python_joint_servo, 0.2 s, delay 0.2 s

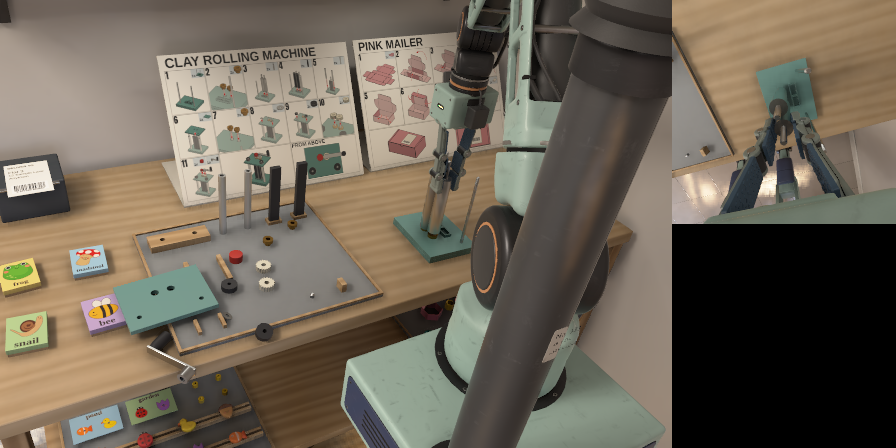R joints 26 29 -6 104 4 47 -32, 449 -245 148, 0 0 -100, -4 -100 0, 24. Torso joints 416. Base. Camera -280 430 698, 70 -43 -57, -47 -88 9
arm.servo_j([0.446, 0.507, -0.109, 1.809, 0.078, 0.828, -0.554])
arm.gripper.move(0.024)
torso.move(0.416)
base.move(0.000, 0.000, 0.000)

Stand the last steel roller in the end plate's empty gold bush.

arm.servo_j([0.447, 0.518, -0.108, 1.815, 0.080, 0.811, -0.556])
arm.gripper.move(0.001)
